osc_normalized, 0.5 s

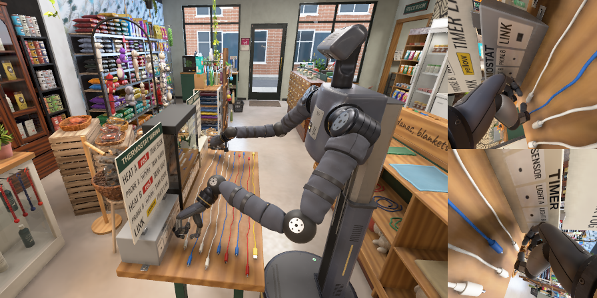R 586 -449 906, -3 -62 -79, 100 -4 0, 8, tips 18 31 106, 18 63 108, 6 44 74, -10 40 66, -22 39 60. L 584 331 905, -6 62 -78, -100 -8 1, 7, tips 17 -31 106, 18 -63 107, 6 -43 74, -10 -40 66, -22 -39 60. Base. Camera 388 901 1526, 10 -91 -41, -99 -11 0

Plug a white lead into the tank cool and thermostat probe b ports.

[0.039, -0.001, -0.130, -0.011, -0.011, 0.064, 0.84, 0.000, 0.000, 0.000, 0.000, 0.000, 0.000, 0.000, 0.000, 0.000, 0.000, 0.000, 0.000, 0.000, 0.000, 0.000, 0.033, -0.012, -0.125, -0.001, -0.020, 0.022, 0.85, 0.000, 0.000, 0.000, 0.000, 0.000, 0.000, 0.000, 0.000, 0.000, 0.000, 0.000, 0.000, 0.000, 0.000, 0.000, 0.000, 0.000, 0.000]
